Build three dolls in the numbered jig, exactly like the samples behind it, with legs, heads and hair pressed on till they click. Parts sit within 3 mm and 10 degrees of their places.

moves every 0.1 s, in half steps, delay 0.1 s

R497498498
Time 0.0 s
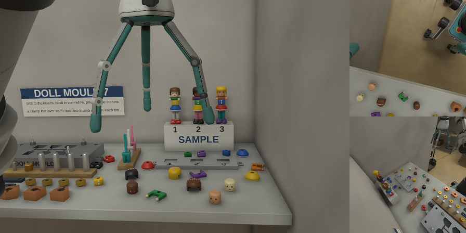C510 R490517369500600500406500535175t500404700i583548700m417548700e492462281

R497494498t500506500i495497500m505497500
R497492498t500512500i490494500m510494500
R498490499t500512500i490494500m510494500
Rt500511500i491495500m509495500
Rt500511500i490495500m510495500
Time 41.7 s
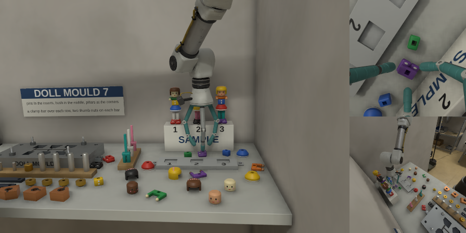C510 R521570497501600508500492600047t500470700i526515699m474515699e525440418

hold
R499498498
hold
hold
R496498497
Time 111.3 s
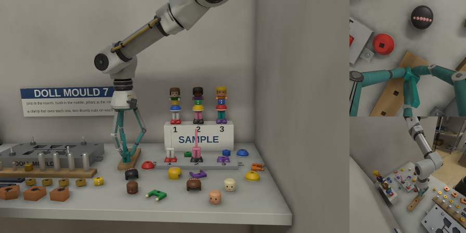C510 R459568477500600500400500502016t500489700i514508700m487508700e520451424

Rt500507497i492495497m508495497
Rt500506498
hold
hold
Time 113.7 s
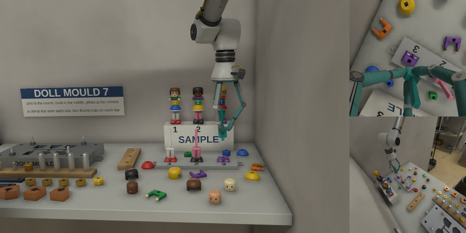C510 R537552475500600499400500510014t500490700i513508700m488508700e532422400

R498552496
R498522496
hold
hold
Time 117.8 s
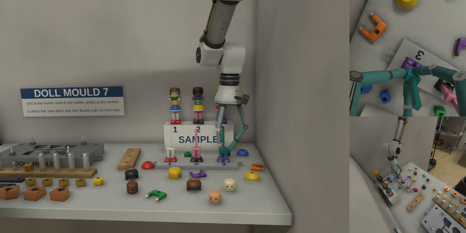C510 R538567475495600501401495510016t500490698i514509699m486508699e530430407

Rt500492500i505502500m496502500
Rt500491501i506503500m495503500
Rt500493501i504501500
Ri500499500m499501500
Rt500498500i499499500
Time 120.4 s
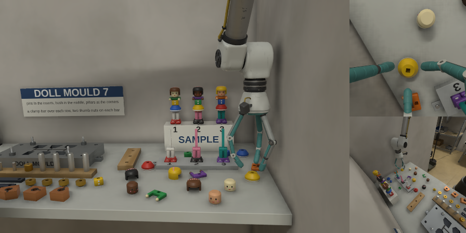C510 R552569445500600500452500588051t500468699i527516699m473516699e532418396

hold
hold
R497510499500498500500
R496524502500496500500
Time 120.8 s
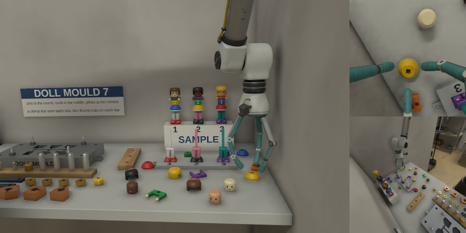C510 R552569445500600500452500588051t500468699i527516699m473516699e532419396

R496536502
R496538502
R497530499
R496522497
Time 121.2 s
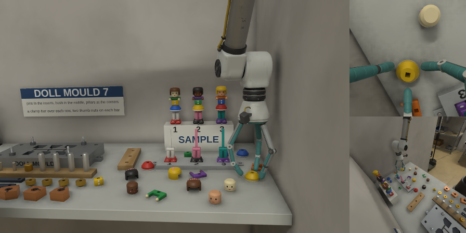C510 R552575445500600500450500587051t500468699i527516699m473516699e532423399

hold
hold
hold
Rt500505500i496498500m504498500
hold
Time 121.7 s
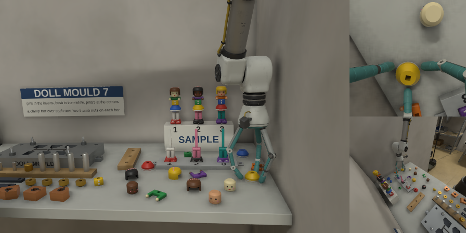C510 R552578445500600500450500587051t500468699i527516699m473516699e532425400

Rt500505500m504498500
Rt500505500i497498500m504498500
Ri497498500m503498500
Rt500500501m503498500
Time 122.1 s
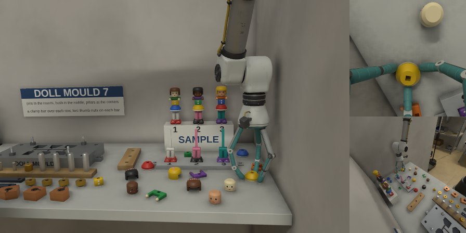C510 R552578445500600500450500587040t500474699i524514699m478513699e532425400

Rt500502499i497498499m503498499
Rt500507498i492495498m508495498
hold
Ri492495498m508495498
hold
Ri492495498
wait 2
R493474499500492500500
R485448506500480500500
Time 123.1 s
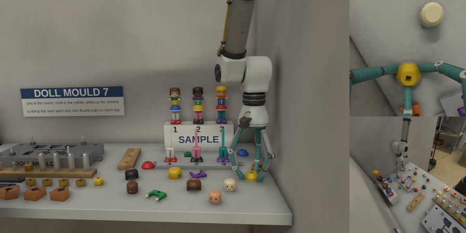C510 R551578445500600500450500587038t500476699i523513699m479513699e532424400

R467412524500458500500e505458461
R445390542499438498500
R423384564500424500500
R407388577500422500500
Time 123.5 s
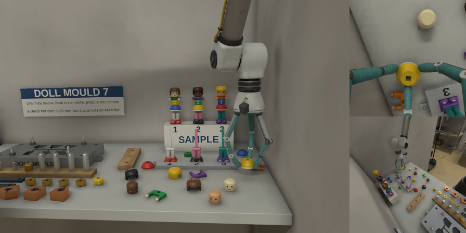C510 R546564450500600500430500572038t500476699i523513699m479512699e532416393

R397402589500436500500
R391414594500456500500
R388432596500476500500
R390452593
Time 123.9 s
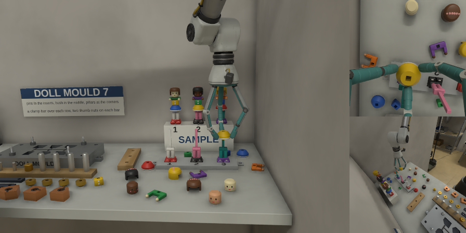C510 R531549463501600500411500545038t500476699i523513699m479512699e532415393

R411482575
R437506553
R466514526
hold
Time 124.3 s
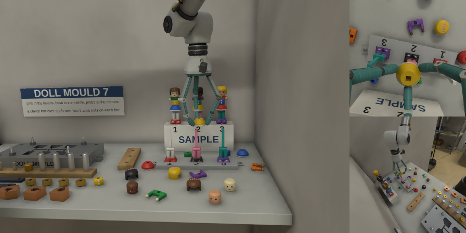C510 R516544477501600500409500540038t500476699i523513699m479512699e532421400

hold
R498498496
hold
hold
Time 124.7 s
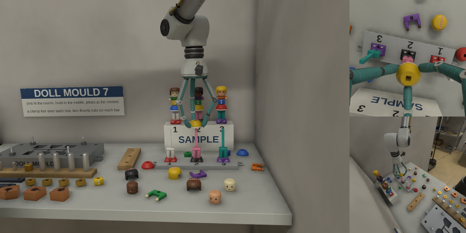C510 R514546478500600500409500541038t500476699i523513699m479512699e531423402

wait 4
R502502495500504500500
R502506495501506502500
R502512495
R500514496
R498520496
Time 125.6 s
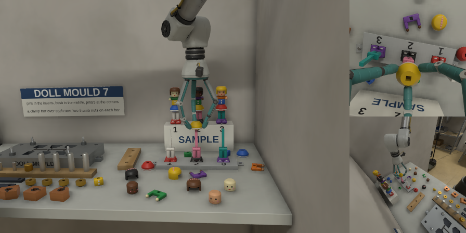C510 R515548478500600500410499543038t500476699i523513699m479512699e531423402

R496528497
R498544496
R497556499
R499556498
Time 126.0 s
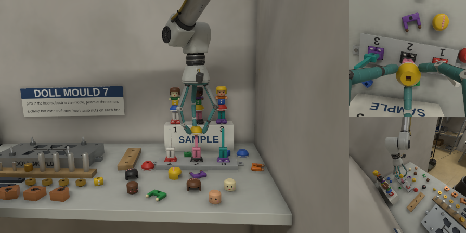C510 R515553477499600500410499543037t500476699i523513699m479513699e531426405

R496550497
R498536496
R499524498t500505499i493497498m506497498
R499512498t500502500i498499500m502499500
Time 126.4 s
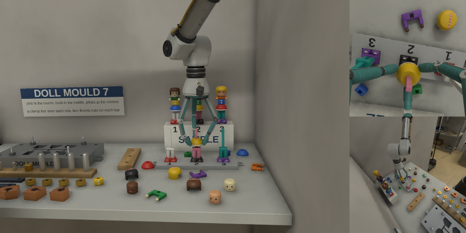C510 R515561477499600500410499543037t500476699i523513699m479513699e530429407

Rt500499500i501500500m499500500
Rt500499500i501500500m499500500
Rt500498500i502501500m498501500
Rt500497500i502501500m498501500
Rt500496500i504502500m497502500
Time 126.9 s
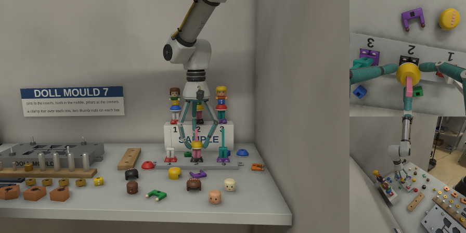C510 R515563478499600500410499543043t500473699i525515699m476514699e530430408

Rt500496500i502501500m497502500
Rt500497500m497502500
hold
hold
hold
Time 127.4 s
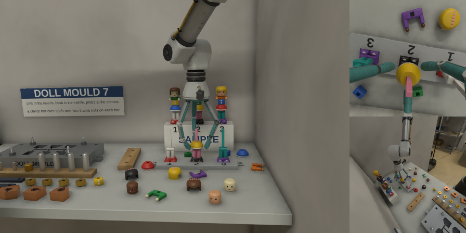C510 R515563478499600500410499543051t500468699i527516699m473516699e530430408

R498474496500502500500
R496448497498504501500
R488412495497514504500
R472390490495524507500
R439390477492536511500
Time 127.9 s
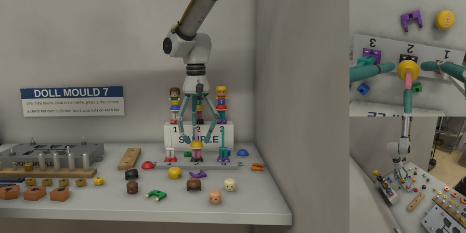C510 R514554477498600500412499547051t500468699i527516699m472516699e531425404

R406408470490542512500
R377454462490542512500i501500500
R365498457489536510500
R367544456492524506500
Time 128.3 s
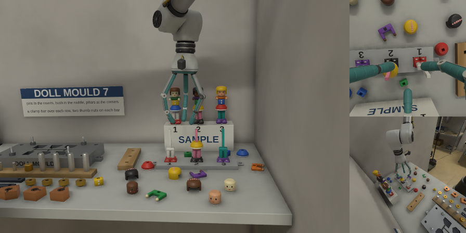C510 R498541473492600496425496566051t500468699i527516699m472516699e531421401

R375574459
R396596464
R416604471
R447596480501500502500
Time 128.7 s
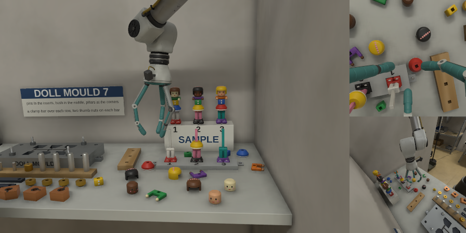C510 R478554466490599494431497572051t500468699i528516699m472516699e529431409

R469576489
R487546493
hold
hold
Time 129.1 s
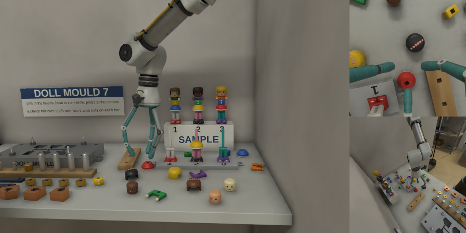C510 R473566464489599494431497572051t500468699i528516699m472516699e528438413

hold
hold
R499514498
R496528497502500499500e492514515
R496536497
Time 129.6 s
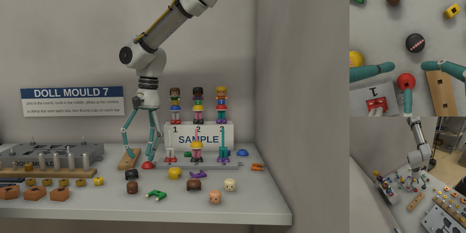C510 R473568464489599494431496572051t500468699i528516699m472516699e527439413

R497530499
R499520498
R497510495
R490504489
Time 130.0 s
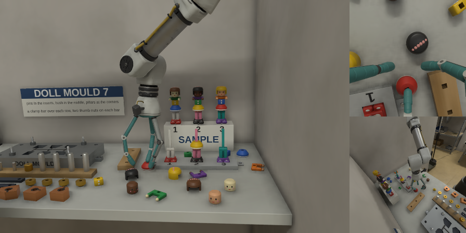C510 R473573465489599495431496572051t500468699i528516699m473516699e526440415

R479502481
R474502475
R471502474
R478502480m500500501
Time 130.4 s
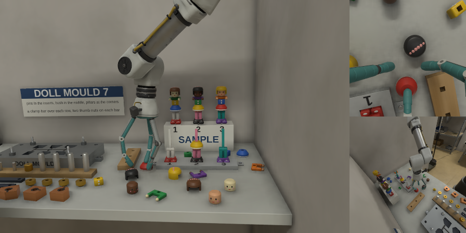C510 R471573463489599496431496572051t500468699i528516699m472516699e526441415

R486498487
R494488492
R497478495m499501501
R498476496m500500501
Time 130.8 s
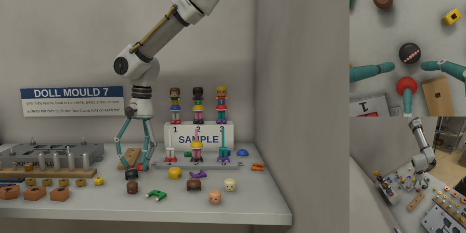C510 R469572461489599495431496572051t500468699i528516699m472516700e527440414

hold
Rm501500499
hold
hold
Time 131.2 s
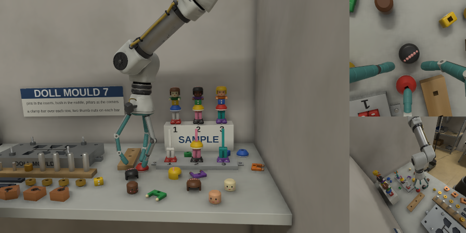C510 R469570461489599495431496572051t500468699i528516699m473516699e527439414

R502492513504484494500
R504488529507470487500
R505492540511458483500
R506498542510460484500
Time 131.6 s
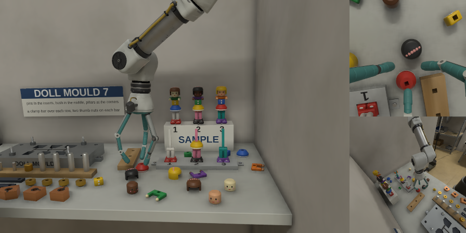C510 R470569465495600497421498562051t500468699i528516699m473516699e526441416

R503502528507472487500
hold
hold
hold
